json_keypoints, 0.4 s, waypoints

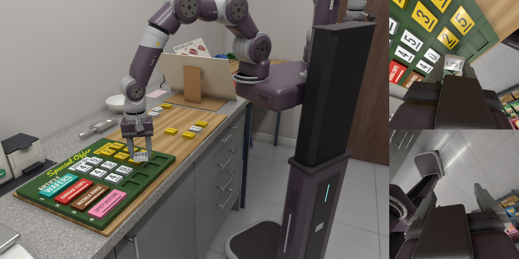R 95 -430 1223, 0 0 -100, 0 -100 0, 94. L 90 614 998, 1 -2 -100, -45 -89 1, 45. Base. Camera -715 901 1493, 76 -47 -44, -53 -85 -2
{"right": {"points": [94.4, -430.3, 1343.4, 95.2, -373.2, 1223.4, 94.7, -487.2, 1223.3]}, "left": {"points": [88.4, 615.9, 1117.6, 75.7, 584.9, 997.9, 104.7, 642.9, 997.3]}, "base": [0.0, 0.0, 0.000]}

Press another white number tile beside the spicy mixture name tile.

{"right": {"points": [94.0, -429.9, 1343.5, 94.8, -372.8, 1223.5, 94.2, -486.8, 1223.4]}, "left": {"points": [32.2, 681.6, 1099.7, 10.3, 666.0, 979.6, 55.9, 696.5, 979.9]}, "base": [0.0, 0.1, 0.000]}
